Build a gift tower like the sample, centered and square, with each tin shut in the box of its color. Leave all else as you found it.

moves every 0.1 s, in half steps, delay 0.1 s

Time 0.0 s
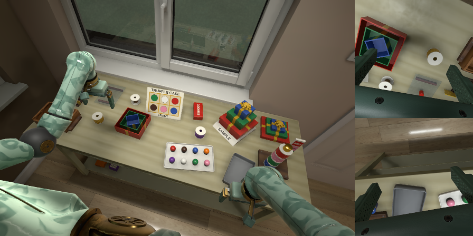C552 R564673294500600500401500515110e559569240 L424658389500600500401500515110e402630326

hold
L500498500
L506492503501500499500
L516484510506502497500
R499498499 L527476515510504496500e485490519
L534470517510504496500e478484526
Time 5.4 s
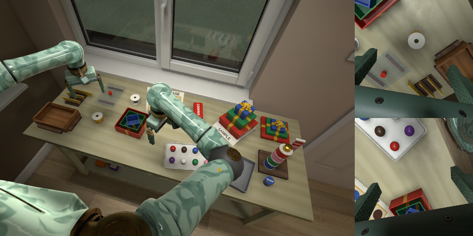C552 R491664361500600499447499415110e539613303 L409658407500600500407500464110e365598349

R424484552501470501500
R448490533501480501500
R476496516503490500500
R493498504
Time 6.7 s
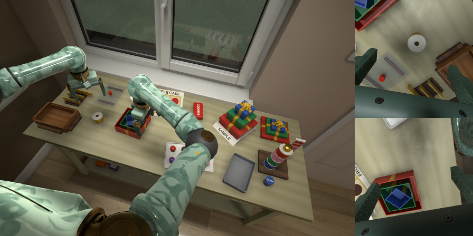C552 R476668371500600499465499406110e525616318 L409665406500600500407500464110e364607350

R500540497e511534508 L500540497e492548509
R499534499e510532510 L499536499e489544511
R500538500e510534510 L500538500e489544511
R500542500e510536510 L500540500e490546513
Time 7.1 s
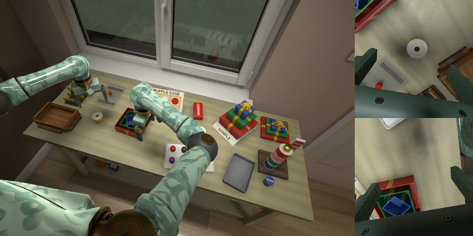C552 R476676371500600499465499406110e526624319 L409674406500600499407500464110e362618352

R501542499e510536510 L501542499e489548511
R499540499e510534510 L500540497e489546511
R499538499e510534510 L499538499499500501500e489544511
R499538499e511536511 L499540499e489546514
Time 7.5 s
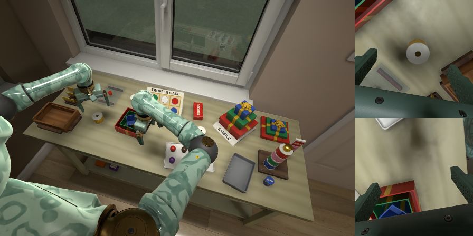C552 R476686371500600499465499406110e528631321 L409683407500600499407500464110e359627354

R501542499e511538511 L501544499e486548514
R501542499e513536513 L501542499e483546514
R499534499e513530513 L500532497e482540516
R499522499e511520514 L499522496501500499500e483532514
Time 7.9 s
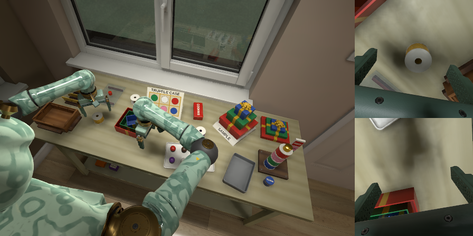C552 R476695371500600499465499406110e531639324 L409692407500600499407499464110e357637357

Re509504508 L499506499e487512507
hold
R500498497501500499500
hold
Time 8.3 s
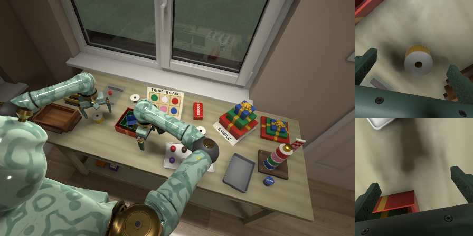C552 R476698371500600499465499406110e533641326 L409695407500600500407500464110e354641359

hold
R483496511500500500460
R465490527501500501460
R438482549501500501460
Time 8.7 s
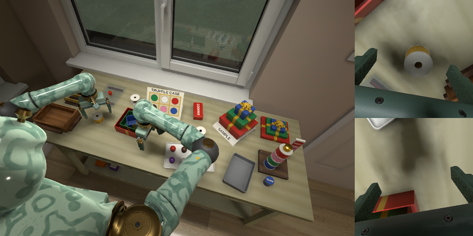C552 R475698372500600500465500406098e531640327 L409695406500600500407500464110e354641359

R421478563500500500460
R417482565500500500460
R427492555501500501480
R455512534
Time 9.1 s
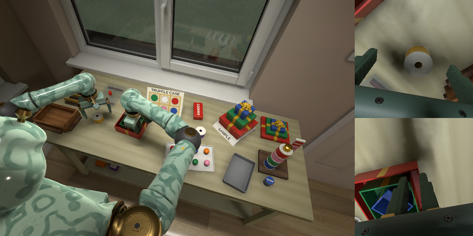C552 R461694384500600499465499406018e515638336 L409695406500600500407500464110e354641359

R482528513
R496526501
R500510500
hold
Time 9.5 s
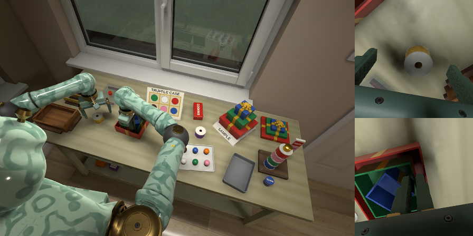C552 R455698388499600500465499406009e508641338 L409695406500600500407500464110e354641359

hold
R497516500
R496532501501500499500
R497540500
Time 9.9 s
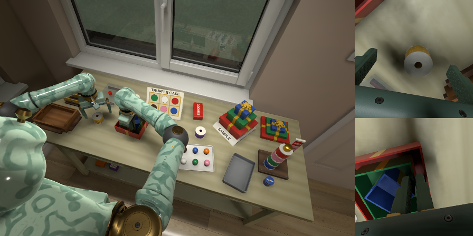C552 R454700388499600500465500407009e507642338 L409695406500600500407500464110e354641359

R499534499
R500522497
hold
R499500499
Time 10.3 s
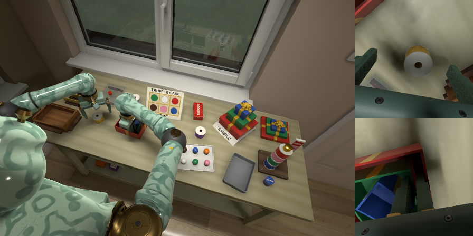C552 R454706388500600500465500406009e506646338 L409695406500600500407500464110e354641359

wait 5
R501498499
hold
hold
hold
R499498499500500500491
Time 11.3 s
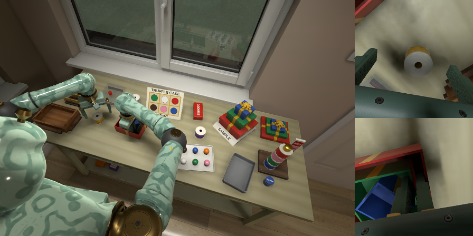C552 R454706388500600500465500406009e506646338 L409695406500600500407500464110e354641359

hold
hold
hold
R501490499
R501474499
